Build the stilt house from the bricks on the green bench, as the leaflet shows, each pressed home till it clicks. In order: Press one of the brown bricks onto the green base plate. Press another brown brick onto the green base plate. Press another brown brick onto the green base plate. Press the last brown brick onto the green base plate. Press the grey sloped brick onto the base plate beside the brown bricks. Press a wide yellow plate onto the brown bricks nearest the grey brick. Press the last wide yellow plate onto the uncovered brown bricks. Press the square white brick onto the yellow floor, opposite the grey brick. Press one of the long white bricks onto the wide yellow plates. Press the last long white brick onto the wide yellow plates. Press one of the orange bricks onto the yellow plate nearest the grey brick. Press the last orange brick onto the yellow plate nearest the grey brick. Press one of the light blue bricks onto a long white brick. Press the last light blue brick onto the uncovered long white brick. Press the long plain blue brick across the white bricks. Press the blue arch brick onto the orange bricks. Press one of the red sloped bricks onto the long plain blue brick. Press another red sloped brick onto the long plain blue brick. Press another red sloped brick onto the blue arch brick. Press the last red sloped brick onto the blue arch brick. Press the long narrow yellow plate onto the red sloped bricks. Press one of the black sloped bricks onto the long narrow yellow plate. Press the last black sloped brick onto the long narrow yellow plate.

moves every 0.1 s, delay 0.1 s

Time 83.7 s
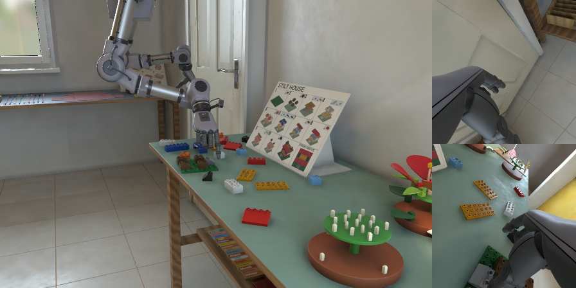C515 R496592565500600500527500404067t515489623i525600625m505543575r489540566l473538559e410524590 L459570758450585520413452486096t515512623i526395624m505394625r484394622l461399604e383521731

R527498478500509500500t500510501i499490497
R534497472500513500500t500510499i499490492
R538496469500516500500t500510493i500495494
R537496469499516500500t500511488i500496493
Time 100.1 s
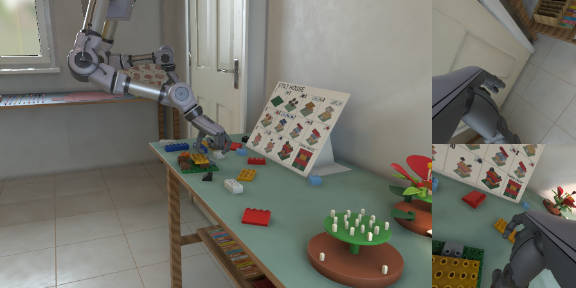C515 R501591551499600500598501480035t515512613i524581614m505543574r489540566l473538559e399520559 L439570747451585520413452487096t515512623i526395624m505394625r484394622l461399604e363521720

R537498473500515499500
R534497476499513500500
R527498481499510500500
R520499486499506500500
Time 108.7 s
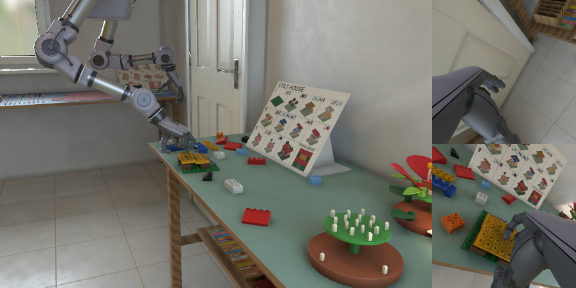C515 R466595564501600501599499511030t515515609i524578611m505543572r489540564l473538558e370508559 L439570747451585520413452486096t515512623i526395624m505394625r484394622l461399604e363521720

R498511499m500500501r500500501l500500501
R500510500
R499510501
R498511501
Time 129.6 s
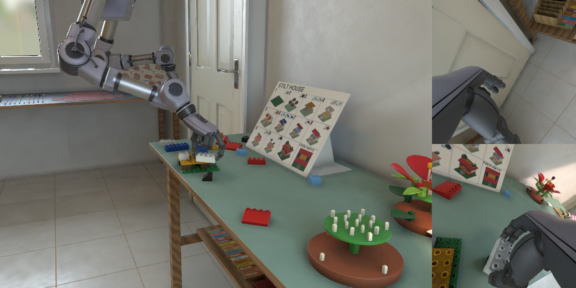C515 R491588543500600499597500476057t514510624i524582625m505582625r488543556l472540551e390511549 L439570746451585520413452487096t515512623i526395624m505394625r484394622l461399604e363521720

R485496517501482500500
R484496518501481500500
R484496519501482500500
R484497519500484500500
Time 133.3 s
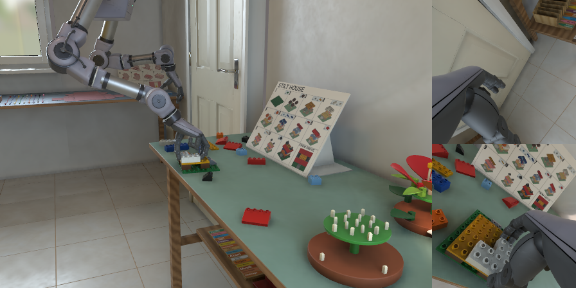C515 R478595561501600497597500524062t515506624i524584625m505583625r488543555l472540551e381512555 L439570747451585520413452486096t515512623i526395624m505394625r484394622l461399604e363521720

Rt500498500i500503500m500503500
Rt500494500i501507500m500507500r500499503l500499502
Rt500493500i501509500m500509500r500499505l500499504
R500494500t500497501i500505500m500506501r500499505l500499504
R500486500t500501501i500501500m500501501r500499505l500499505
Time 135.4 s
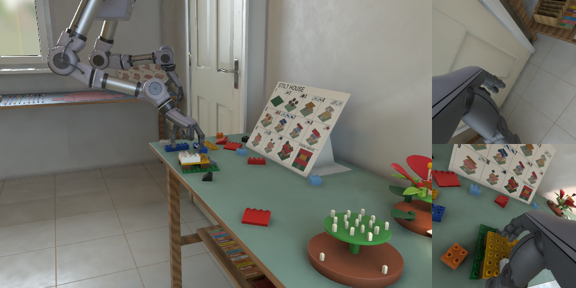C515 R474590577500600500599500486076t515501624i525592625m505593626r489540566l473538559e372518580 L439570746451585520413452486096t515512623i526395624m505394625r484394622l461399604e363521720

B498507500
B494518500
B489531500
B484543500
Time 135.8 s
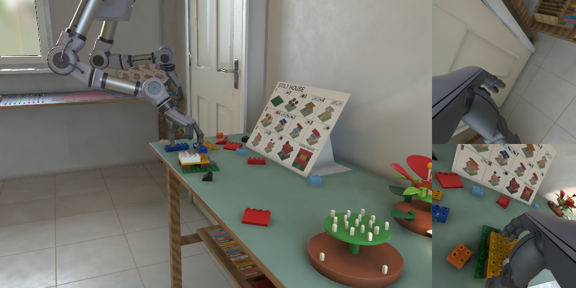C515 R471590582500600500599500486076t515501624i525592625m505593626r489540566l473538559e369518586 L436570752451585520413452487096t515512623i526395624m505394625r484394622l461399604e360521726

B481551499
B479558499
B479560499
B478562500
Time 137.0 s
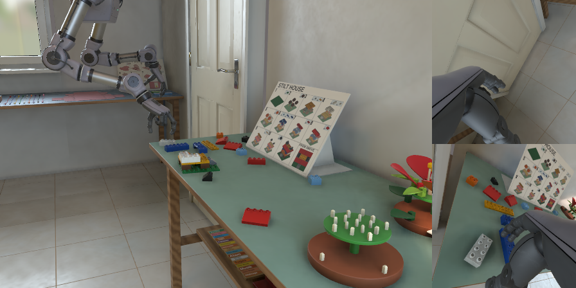C515 R444590634500600500599500485076t515501624i525592625m505593626r489540566l473538559e343518637 L410570804451585520413452487096t515512623i526395624m505394625r484394622l461399604e334521778

hold
hold
hold
hold
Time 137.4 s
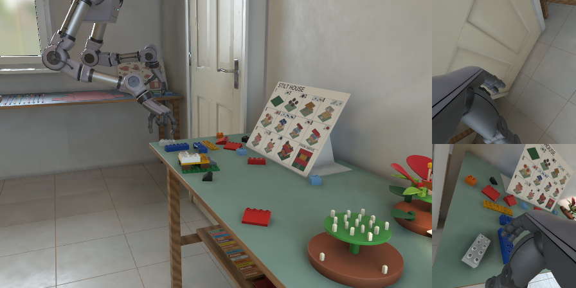C515 R444590633500600500599500485076t515501624i525592625m505593626r489540566l473538559e343518637 L410570804451585520413452487096t515512623i526395624m505394625r484394622l461399604e334521777

R501500500
R503504505
R506508511
R509512516500501500500
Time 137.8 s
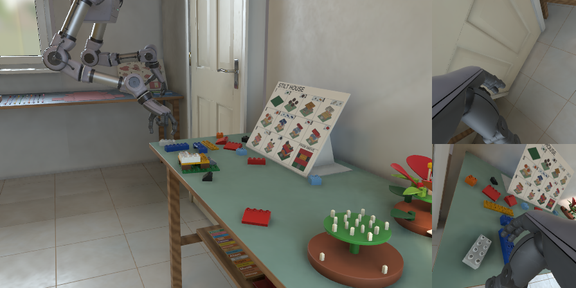C515 R446592636500600500599500485076t515501624i525592625m505593626r489540566l473538559e344519640 L410570804451585520413452487096t515512623i526395624m505394625r484394622l461399604e334521777

R509515517
R507517514
R504518508
R502517503
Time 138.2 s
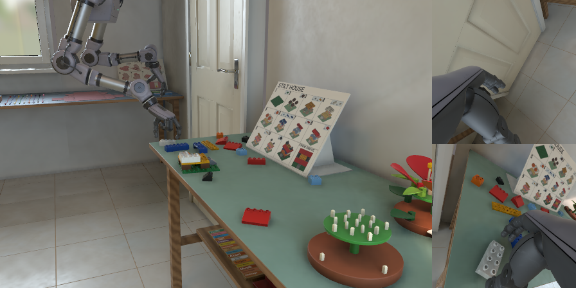C515 R449599641500600500599500485076t515501624i525592625m505593626r489540566l473538559e349522648 L410570804451585520413452487096t515512623i526395624m505394625r484394622l461399604e334521777

R501515500
R500509500
hold
hold
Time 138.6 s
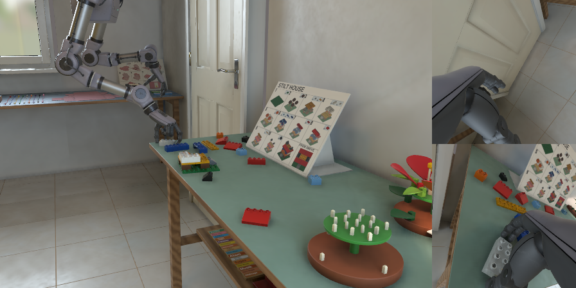C515 R449603641500600500599500485076t515501624i525592625m505593626r489540566l473538559e351523648 L410570804451585520413452487096t515512623i526395624m505394625r484394622l461399604e334521777

hold
R499500500t500506501i500497500m500497500
Rt500507501i500495500m500495500
R499500500t500506500
Rt500504500i500495500m500495500
Rt500503500i500495500m500495500
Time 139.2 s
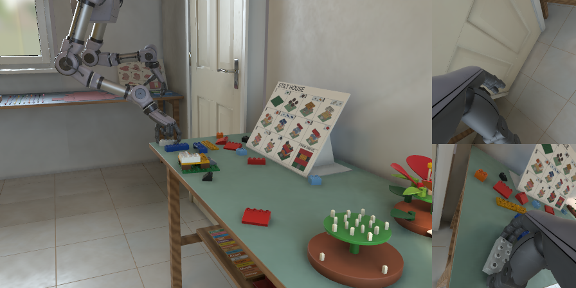C515 R449603641500600500599500485065t515508625i524587625m505588626r489540566l473538559e350523648 L410570804451585520413452487096t515512623i526395624m505394625r484394622l461399604e334521777

Rt500504500i500495500m500495500
Rt500499500i500501500m500495500
R500498500t500506500i500497500m500497499
R500492500t501523497i499489499m500490498r500500497l500500498
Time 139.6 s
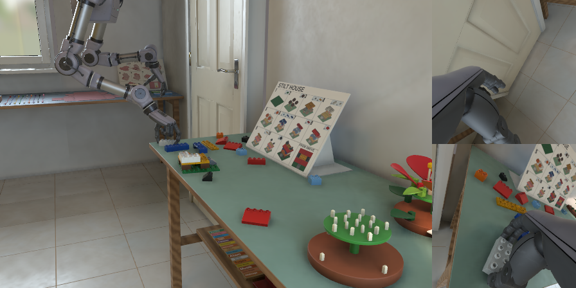C515 R449603641500600500599500485062t515507625i524585625m505584626r489540566l473538559e350523648 L410570804451585520413452487096t515512623i526395624m505394625r484394622l461399604e334521777

R500487499t502538492i499482498m500484496
R501485497t503541490i498480497m500481495r500500497l500500497
R503485493500499500500t504541489i498478496m500478494r500500497
R507486483500498500500l500500498
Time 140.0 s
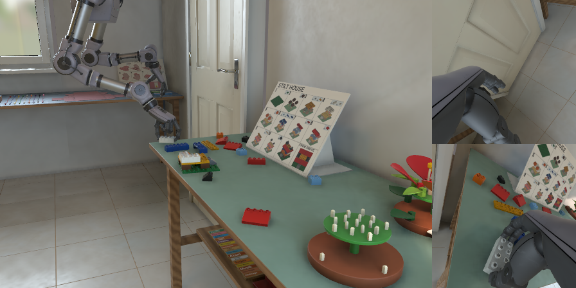C515 R449597641500600500599500485057t514511624i524583625m505584625r489540563l473538557e349522646 L410570804451585520413452487096t515512623i526395624m505394625r484394622l461399604e334521777

R512489473500496500500i498478497r500500497l500500498
R516489462500494500500r500500497l500500498
R519490456500493500500
R520491453501492500500t505541489r500501497l500501498
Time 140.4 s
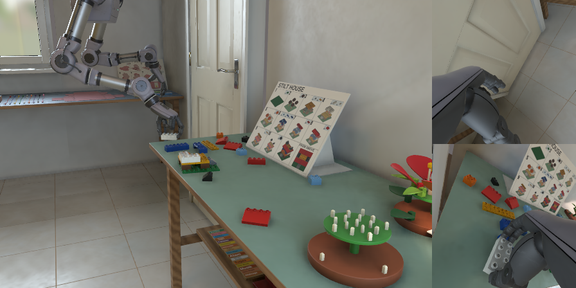C515 R454593628500600500600500491057t514511624i524583625m505583625r489540559l473538554e353519626 L410570804451585520413452487096t515512623i526395624m505394625r484394622l461399604e334521777

R520492453500491500500
R520492453500491500500
R521492452500491500500r500501499l500501498
R521491452500490499500
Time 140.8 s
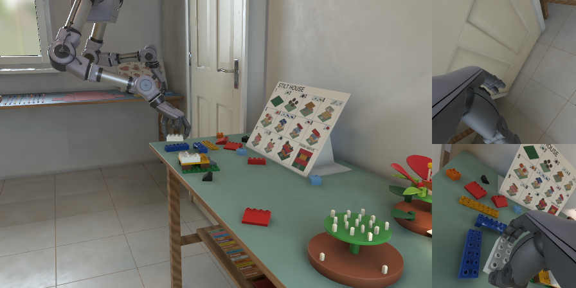C515 R462589608500600501600500505057t515511624i524583625m505583625r488541557l473539553e364510603 L410570804451585520413452487096t515512623i526395624m505394625r484394622l461399604e334521777

R520492454500491499500
R519494456501493500500
R518494459501494500500
R515496465500495500500
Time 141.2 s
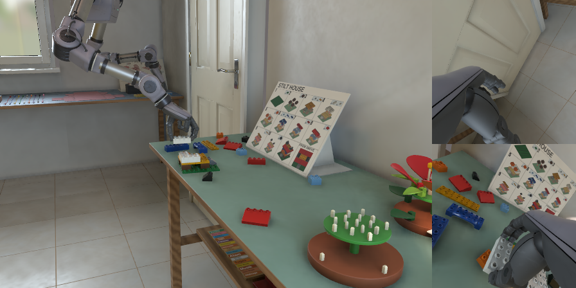C515 R470586588501600501599499517057t515511624i524583625m505583625r488542556l472539551e375501590 L410570804451585520413452487096t515512623i526395624m505394625r484394622l461399604e334521777

R511499472500496500500
R507505483
R504508492
hold
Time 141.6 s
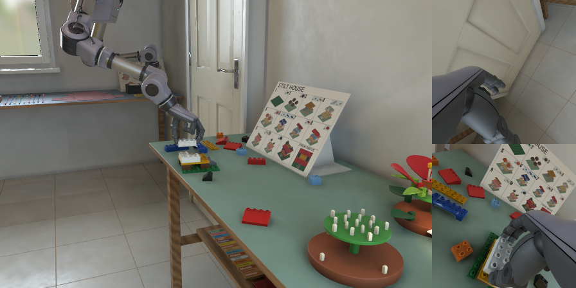C515 R474586577501600502598499521057t515511624i524583625m505583625r488542556l472539551e382500589 L410570804451585520413452487096t515512623i526395624m505394625r484394622l461399604e334521777

R500502500
hold
hold
R499506500500500501500
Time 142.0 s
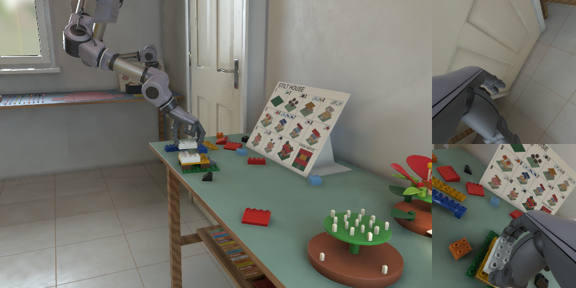C515 R474587577501600501598499521057t515511624i524583625m505583625r488542556l472539551e382500589 L410570804451585520413452487096t515512623i526395624m505394625r484394622l461399604e334521777

R498512500501499502500
R498512501
R500509501500500500500
R500507498
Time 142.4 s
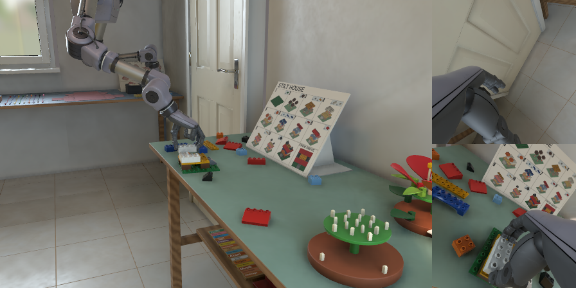C515 R474591577499600502598500522057t515511624i524583625m505583625r488542556l472539551e384503592 L410570804451585520413452487096t515512623i526395624m505394625r484394622l461399604e334521777

R501504497
R501502497
R501502499
R501503499
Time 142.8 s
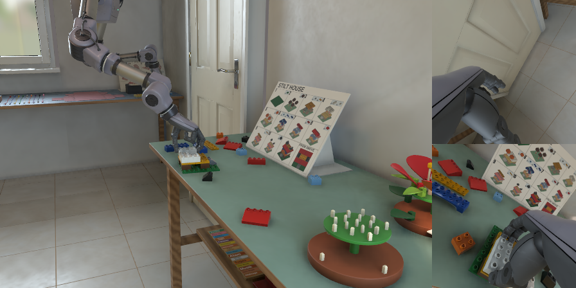C515 R474593576499600502598500522057t515511624i524583625m505583625r488542556l472539551e386504593 L410570804451585520413452487096t515512623i526395624m505394625r484394622l461399604e334521777

R501503499
R500504500
R499505501
R499507501
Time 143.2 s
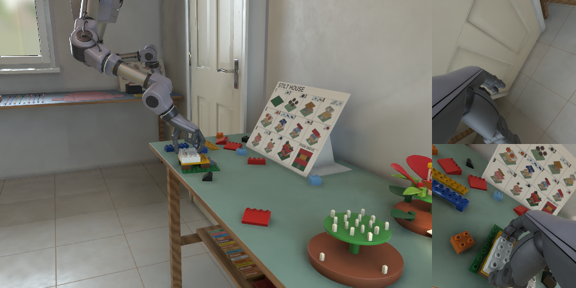C515 R474594576499600502598500522057t515511624i524583625m505583625r488542556l472539551e386505593 L410570804451585520413452487096t515512623i526395624m505394625r484394622l461399604e334521777

R498509502
R497511502t505542489m500480496r500501500l500501500
R497512502t503542489
R497511502
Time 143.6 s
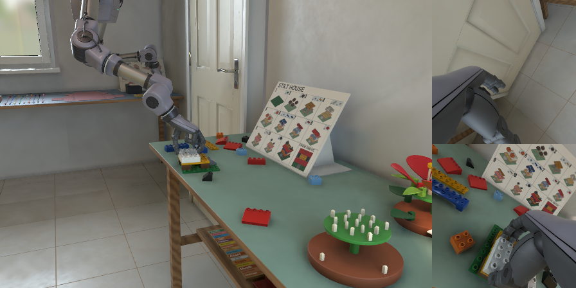C515 R475595576500600502598500522057t515510624i524582625m505582625r488543556l472540551e387505594 L410570803451585520413452487096t515512623i526395624m505394625r484394622l461399604e334521777

hold
hold
R498505501t501523497i499490499m500490498
R499501500t500501500i500500501m500499500
R499500500t500499500i500501500m500501500
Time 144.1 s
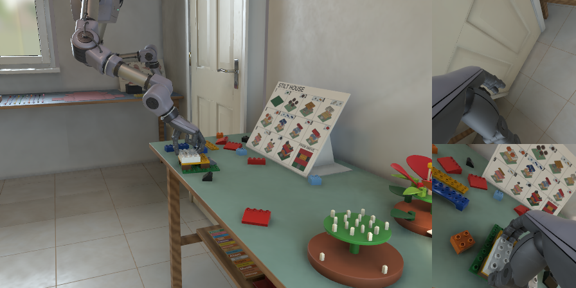C515 R475595576499600502598500522059t515508624i524582625m505582625r488543556l472540551e387505594 L410570804451585520413452487096t515512623i526395624m505394625r484394622l461399604e334521777

hold
Rt501500500i500500499
Ri500501500m500501500
Rt500496500i500505500m500505500
Rt500493499i501509500m500509500r500498504l500499504
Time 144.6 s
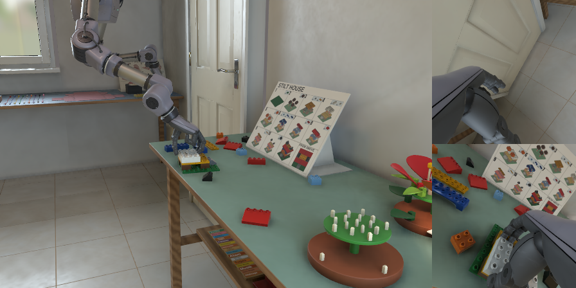C515 R474595576499600502598500522064t515506624i524585625m505585625r488543556l472540551e387505594 L410570804451585520413452487096t515512623i526395624m505394625r484394622l461399604e334521777

Rt500494500i501507500m500509500r500497506l501497505
Rt500498500i500503500m500507500r500497507l501498506
R500499500t500501500i500499500m500502500r500499505l500499504
R500491499t500502500m500498500r500500504l500500503
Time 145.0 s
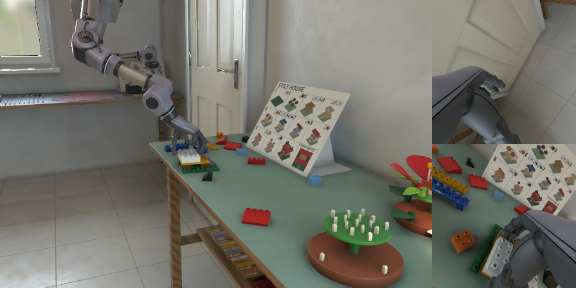C515 R474595576499600502598500522077t515501624i525592625m505594625r489540564l473538557e387505594 L410570804451585520413452487096t515512623i526395624m505394625r484394622l461399604e334521777

R500482499500501500500t500503500i500498500l500500502
R498482501500504500500t500506500i500495500m500495500
R496488504500507500500t500509500i499492500m500493500
R494492507500509500500t500511500i499490500m500490500
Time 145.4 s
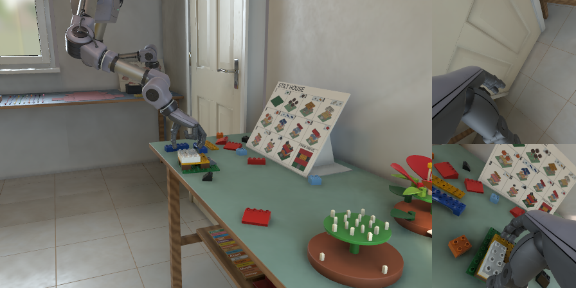C515 R474588576499600502599500517065t515507624i524586625m505589625r489540566l473538559e382501590 L410570804451585520413452487096t515512623i526395624m505394625r484394622l461399604e334521777

R492493508499511500500t500506500i499494500m500489500
R490494509499514500500t500504500i500495500m500495500
R488495512499516500500t500503500i500496500m500496500
R488496513499517500500t500504500m500497500
